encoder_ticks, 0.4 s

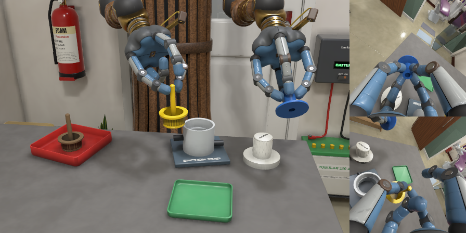R joints 7 -5 -18 106 14 -46 71, 708 -62 203, 77 34 -55, 40 -92 0, 7, tips 0 -14 178, 59 0 179, 0 12 177, 26 0 114. L joints -27 1 23 101 0 -47 166, 775 194 201, 82 -6 -57, 54 -27 80, 18, tips 0 19 179, 19 0 179, 0 -19 179, -19 1 178. Torso joints 631. Camera 1486 -118 470, -91 8 -40, 9 100 -1
2132,1990,1847,3254,2213,1526,2857,7,0,-14,178,59,0,179,0,12,177,26,0,114,1743,2060,2313,3194,2048,1519,3934,18,0,19,179,19,0,179,0,-19,179,-19,1,178,631

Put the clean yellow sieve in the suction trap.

2111,1967,1812,3271,2142,1541,2926,0,0,-8,175,59,0,179,0,5,173,26,0,114,1742,2059,2313,3194,2047,1519,3934,3,1,8,174,4,0,171,1,-4,172,-9,2,173,631
